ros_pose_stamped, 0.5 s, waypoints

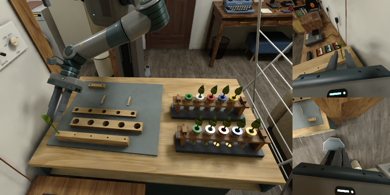R 373 -142 1259, 0 0 -100, 0 -100 0, 4. L 817 239 1014, 82 4 -58, 6 -100 2, 28. Base. Camera 998 744 1485, -62 -33 -71, -43 90 -5
right_pose: {position: {x: 0.3735, y: -0.1424, z: 1.2595}, orientation: {x: 1.000, y: -0.001, z: -0.002, w: 0.002}}
right_gripper: {position: 0.0040}
left_pose: {position: {x: 0.8172, y: 0.2389, z: 1.0136}, orientation: {x: -0.888, y: -0.029, z: -0.460, w: 0.006}}
left_gripper: {position: 0.0278}
base: {forward: 0.0000, left: 0.0000, turn_left: 0.000}

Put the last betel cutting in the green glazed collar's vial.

right_pose: {position: {x: 0.3730, y: -0.1423, z: 1.2596}, orientation: {x: 1.000, y: -0.001, z: -0.002, w: 0.002}}
right_gripper: {position: 0.0070}
left_pose: {position: {x: 0.8248, y: 0.2398, z: 1.0081}, orientation: {x: -0.888, y: -0.031, z: -0.459, w: 0.002}}
left_gripper: {position: 0.0098}
base: {forward: 0.0000, left: -0.0001, turn_left: 0.000}
